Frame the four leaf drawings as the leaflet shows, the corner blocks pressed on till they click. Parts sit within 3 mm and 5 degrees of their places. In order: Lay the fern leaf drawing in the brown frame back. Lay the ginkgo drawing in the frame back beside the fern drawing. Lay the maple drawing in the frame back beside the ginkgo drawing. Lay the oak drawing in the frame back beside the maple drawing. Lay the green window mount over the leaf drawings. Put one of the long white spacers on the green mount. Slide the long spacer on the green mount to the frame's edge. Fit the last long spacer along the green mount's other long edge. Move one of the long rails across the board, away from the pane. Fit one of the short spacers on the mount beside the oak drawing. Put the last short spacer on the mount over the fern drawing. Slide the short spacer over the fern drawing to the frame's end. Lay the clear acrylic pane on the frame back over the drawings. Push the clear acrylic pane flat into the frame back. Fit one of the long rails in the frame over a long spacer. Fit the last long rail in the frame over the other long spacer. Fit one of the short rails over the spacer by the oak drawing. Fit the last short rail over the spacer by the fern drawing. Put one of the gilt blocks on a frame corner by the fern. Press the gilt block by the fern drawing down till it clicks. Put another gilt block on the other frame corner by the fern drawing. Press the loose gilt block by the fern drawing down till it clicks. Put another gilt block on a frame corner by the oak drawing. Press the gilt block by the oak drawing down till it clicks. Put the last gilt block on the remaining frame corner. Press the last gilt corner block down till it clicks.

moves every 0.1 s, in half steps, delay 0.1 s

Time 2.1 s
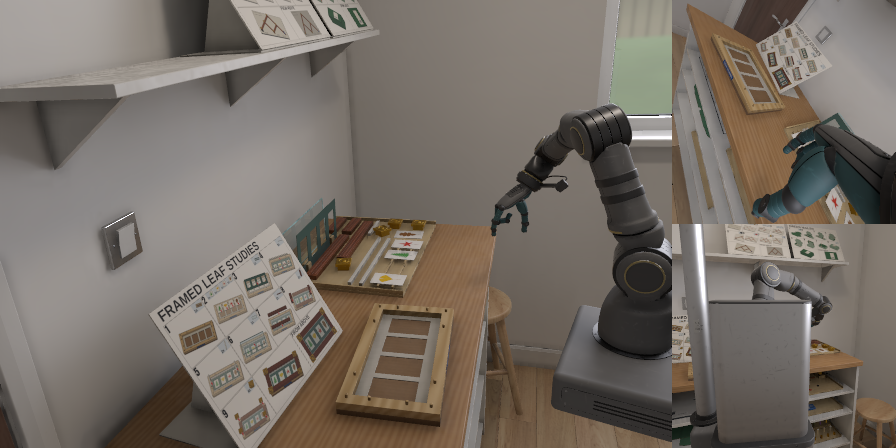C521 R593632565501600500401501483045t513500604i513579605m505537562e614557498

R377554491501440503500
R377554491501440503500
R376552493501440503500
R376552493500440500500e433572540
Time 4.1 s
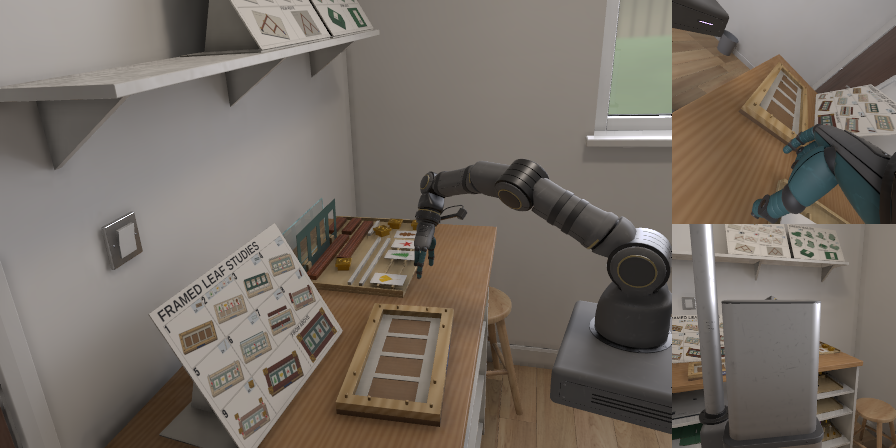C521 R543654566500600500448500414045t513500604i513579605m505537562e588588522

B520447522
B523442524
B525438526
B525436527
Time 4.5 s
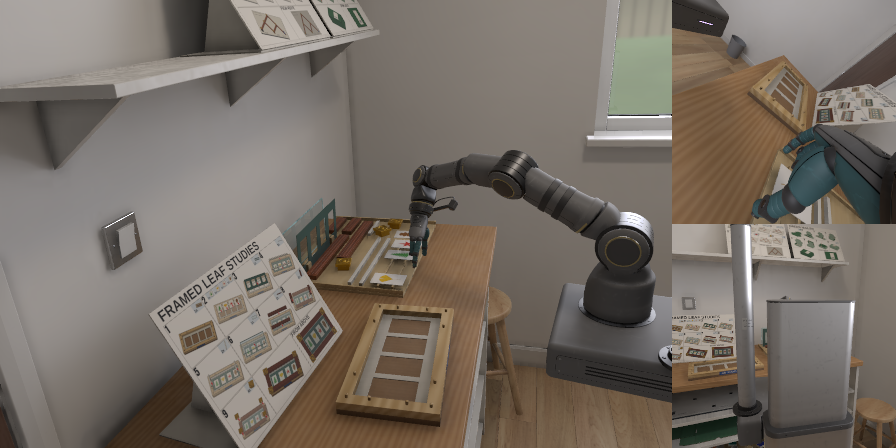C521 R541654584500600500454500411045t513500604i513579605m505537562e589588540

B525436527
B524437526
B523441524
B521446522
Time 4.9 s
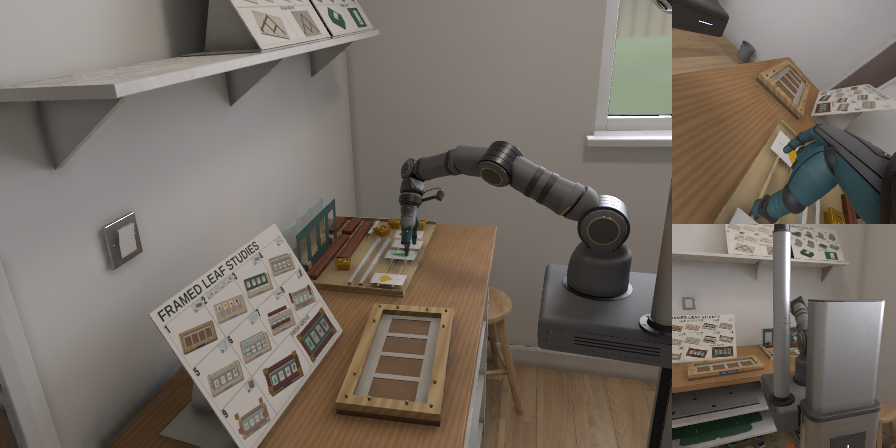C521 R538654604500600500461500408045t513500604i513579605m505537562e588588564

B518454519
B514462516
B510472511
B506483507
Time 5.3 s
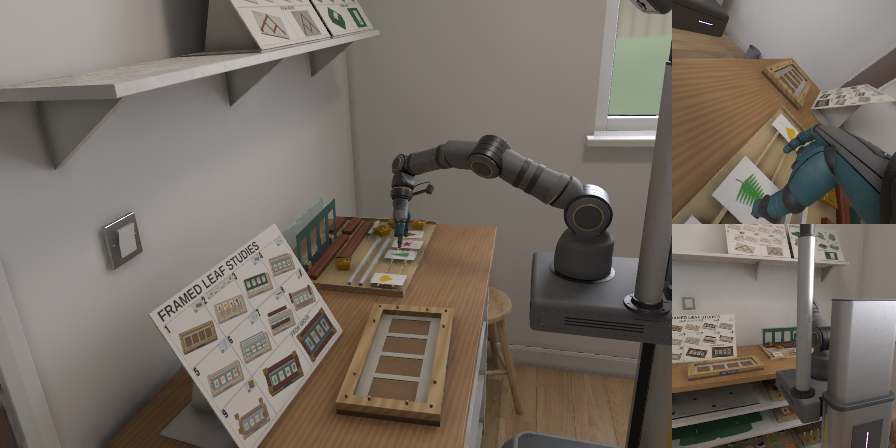C521 R534654617500600500466500406045t513500604i513579605m505537562e587588581

B503493503
hold
hold
hold
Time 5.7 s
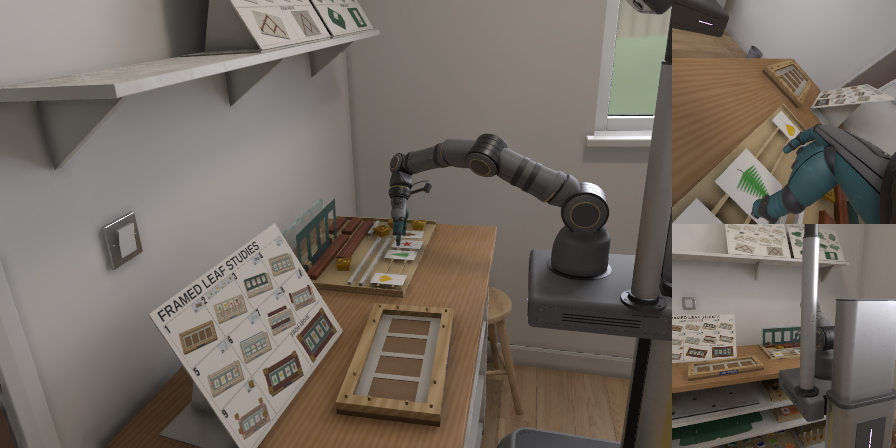C521 R534654619500600500467500406045t513500604i513579605m505537562e586588586

hold
R498500504
R497504505
R497516505
R500526504
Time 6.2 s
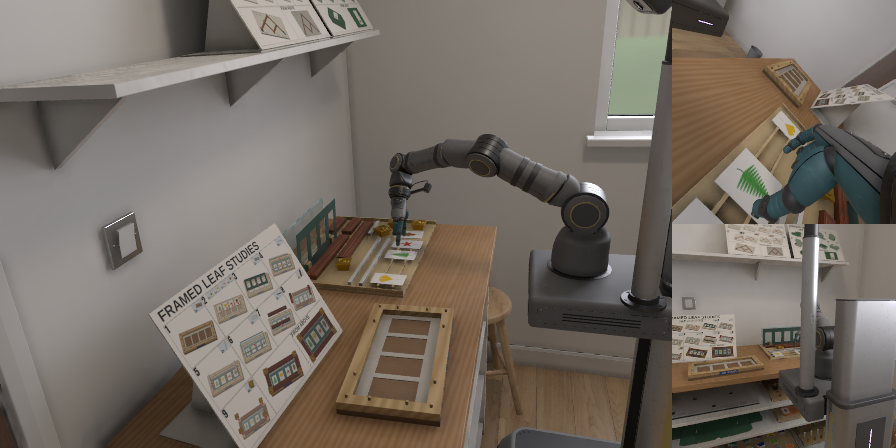C521 R534654619500600500467500406045t513500604i513579605m505537562e586588586

R501522503
hold
hold
hold
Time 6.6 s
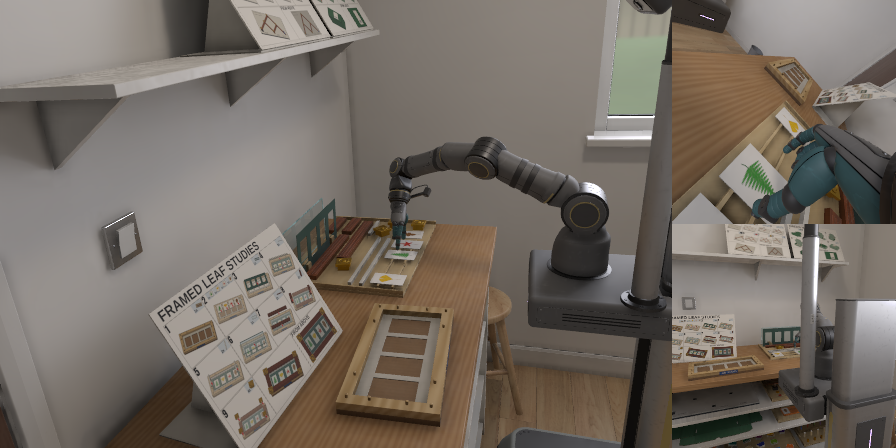C521 R533657620500600500467500406045t513500604i513579605m505537562e586590587

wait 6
R499516502
R498532504
R498544504
R499542502
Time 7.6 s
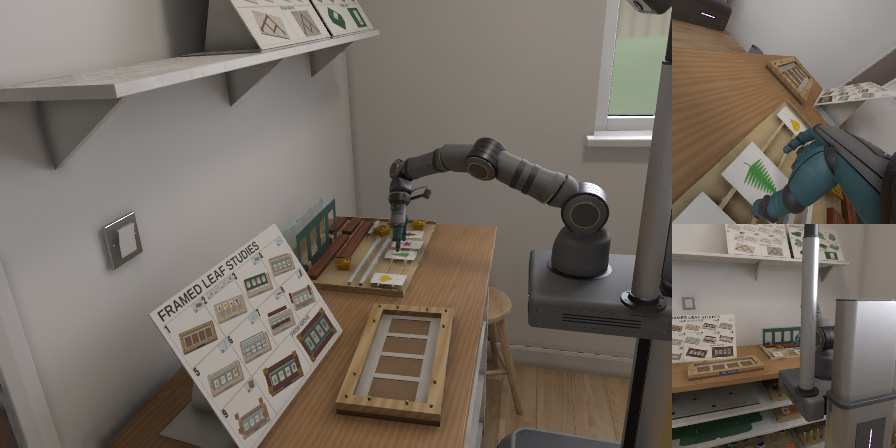C521 R533660620500600500467500406045t513500604i513579605m505537562e585591587

R500536500
R500528500
R500518500
hold
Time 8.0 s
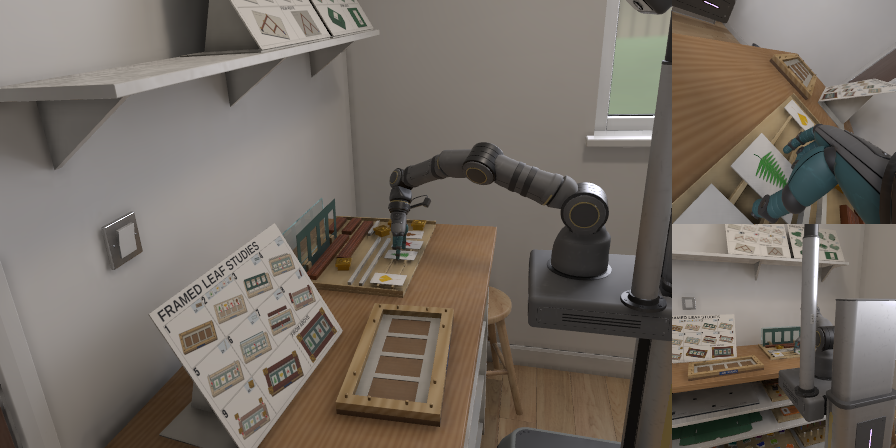C521 R533666620500600500467500406045t513500604i513579605m505537562e585594588

hold
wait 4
Rt500506500i500493500
hold
Rt500506500i500493500
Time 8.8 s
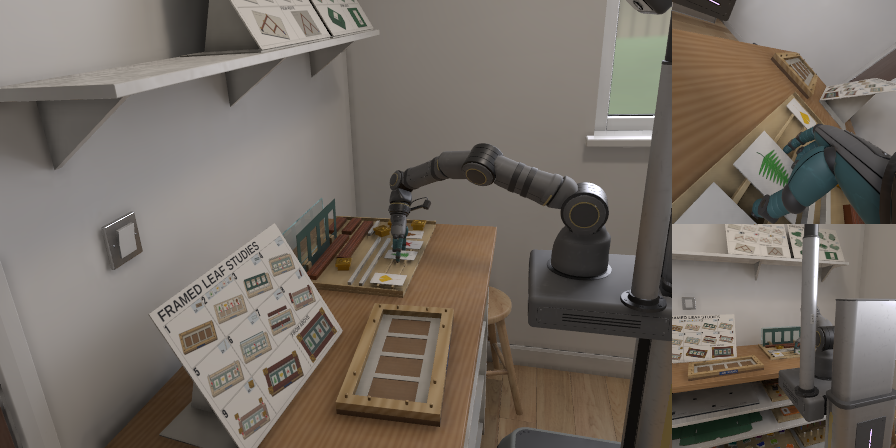C521 R533667620500600500467500406044t513501604i513577605m505537562e584594588

Rt500501500i500498500
Rt500503501i500496501m500500499
Rm500500498
R502492501t500504500i500496500
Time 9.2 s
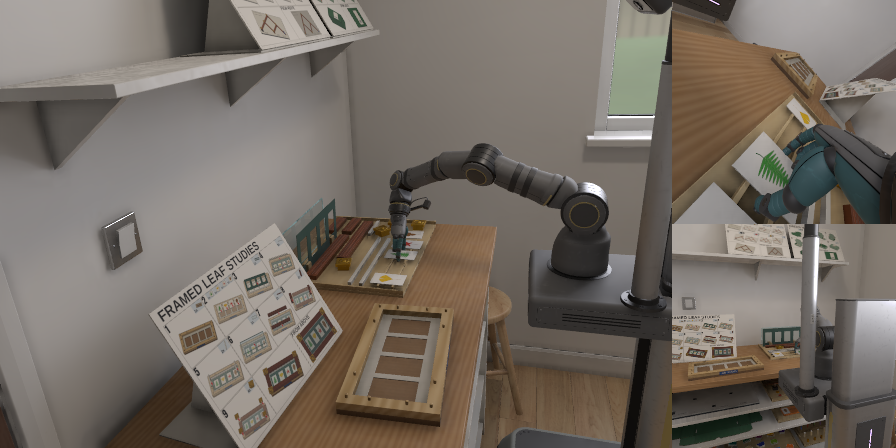C521 R533667620500600500467500406039t513503604i513573605m505537562e584594588

R502478501m500500498
R502472501
R500478500
hold
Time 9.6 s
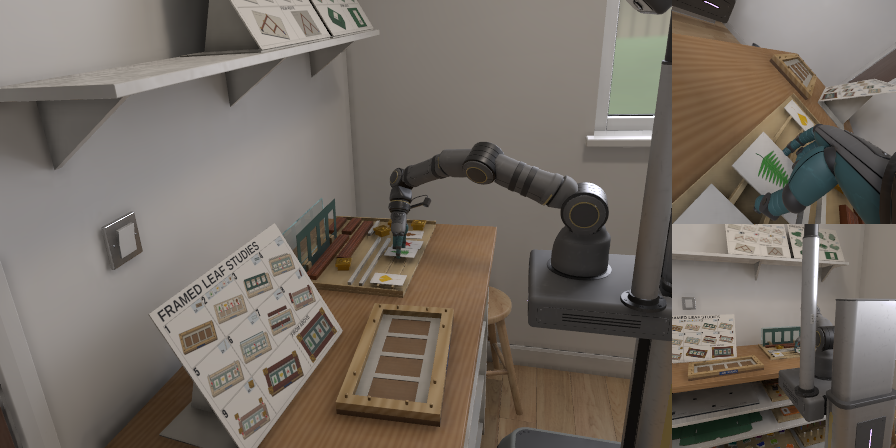C521 R533665620500600500467500406039t513504604i513573605m505537560e585593588

hold
hold
R495494475
R490488445
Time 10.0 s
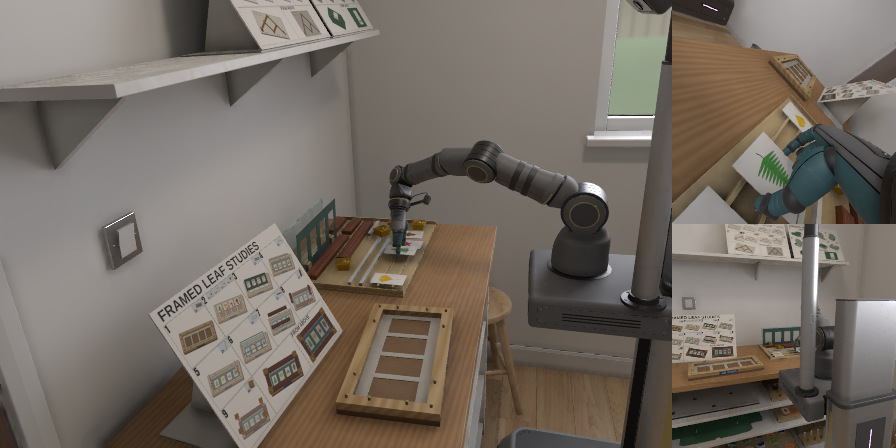C521 R533663620500600500467500406039t513504604i513573605m505537560e585592588

R481480409500498500500e494456436
R477474387e499450423
R474470375e503448419
R473470369498498499500
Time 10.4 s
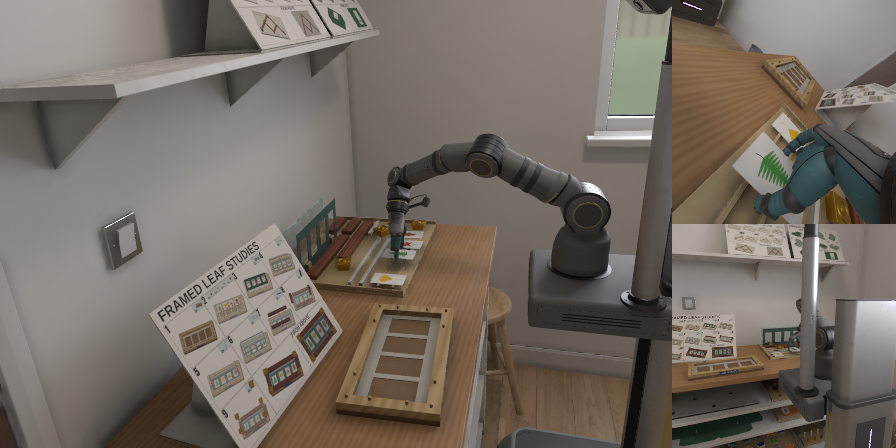C521 R530660606500600500467500405039t513504604i513573605m505537560e585586579

R474470367
R474472367498498499500
R474474366500498500500
R476476366500498500500e519472436
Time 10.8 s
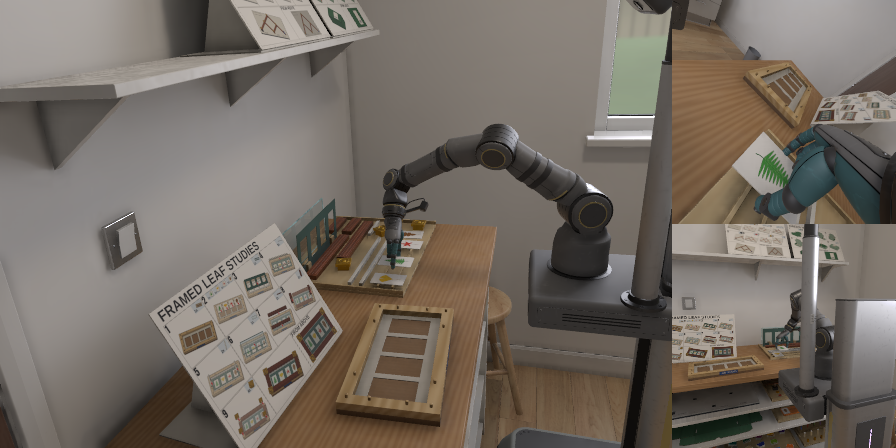C521 R526656583500600500468500405039t513504604i513573605m505537560e587578567

R477478365500496500500
R477480365
R477484365
R479488366
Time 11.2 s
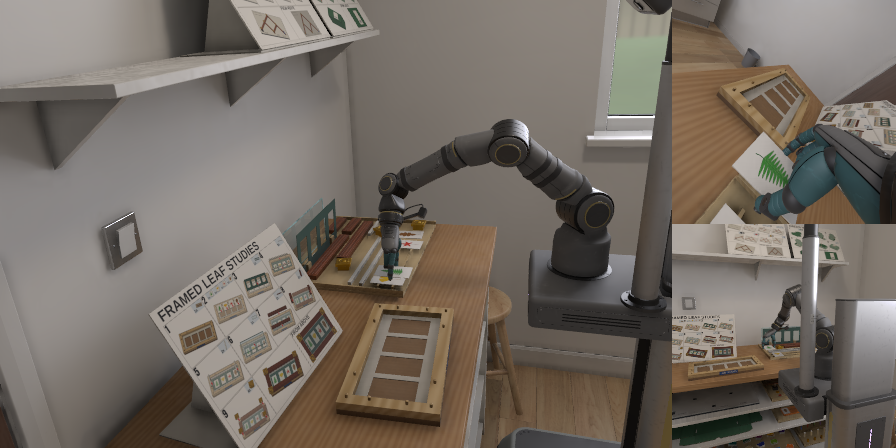C521 R522652560500600501470501405039t513504604i513573605m505537560e590573557

R482492365497498501500
R483494363e509502448
R484496364
R484500364500498500500
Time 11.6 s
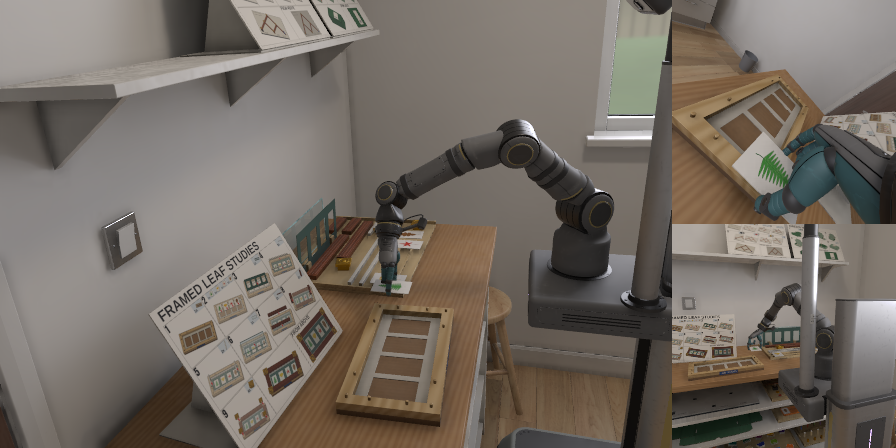C521 R518651537500600500471500404039t513504604i513573605m505537560e593572549

R486504365
R486506365500498500500
R487508363
R489508364499498502500e495534448
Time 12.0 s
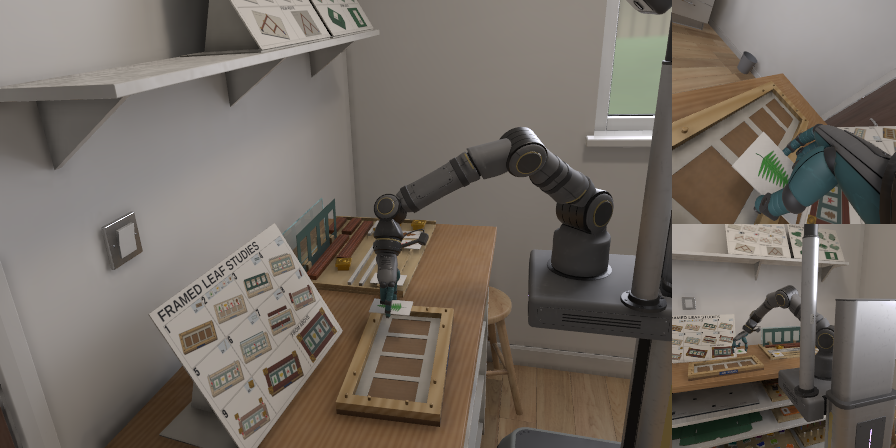C521 R516652515501600500472501404039t513504604i513573605m505537560e593575541

R489508364
R489508364
R486508365
R488510366499498502500
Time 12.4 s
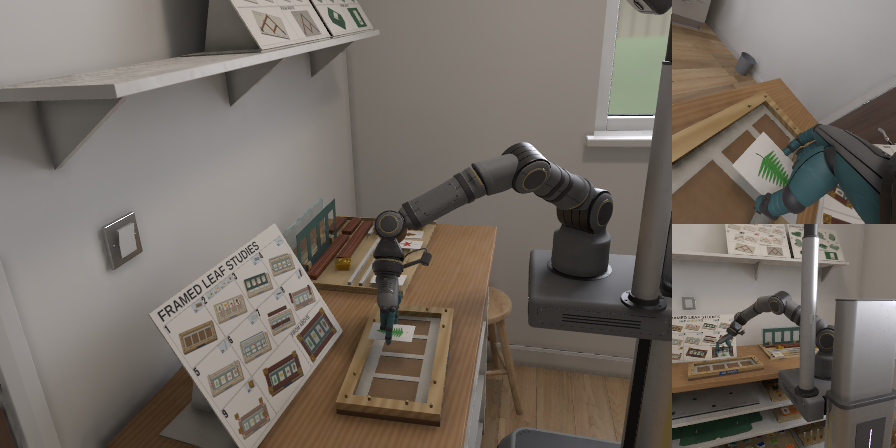C521 R514653491500600501472501404039t513504604i513573605m505537560e592581532

R489516373
R489524385
R493536422
R496544460
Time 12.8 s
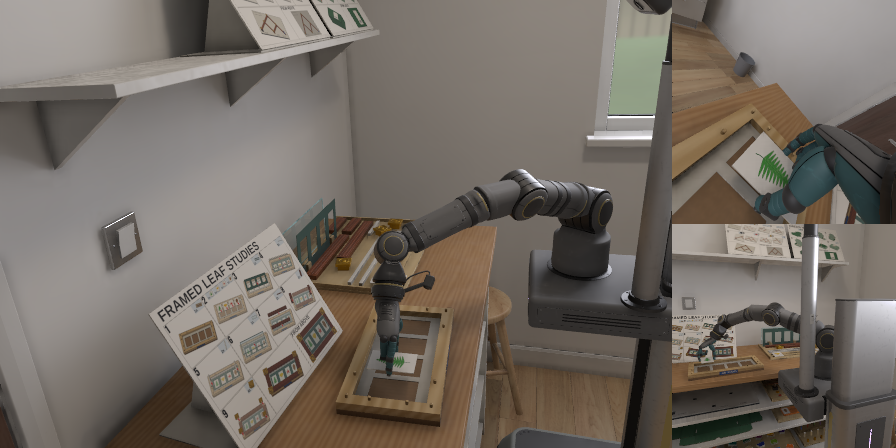C521 R512656470500600501473501404039t513504604i513573605m505537560e588594525

R498534490
R498518499
R499506502
hold
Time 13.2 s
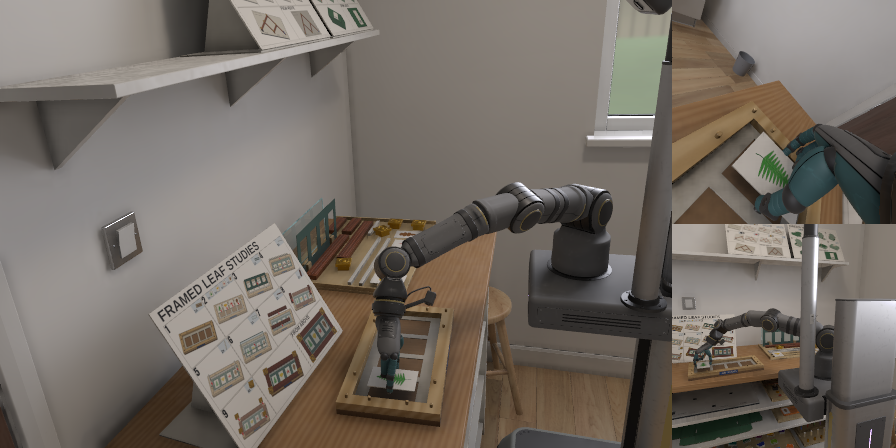C521 R512662467500600500473500404039t513504604i513573605m505537560e587601524

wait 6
R501498503
R500496504
hold
hold
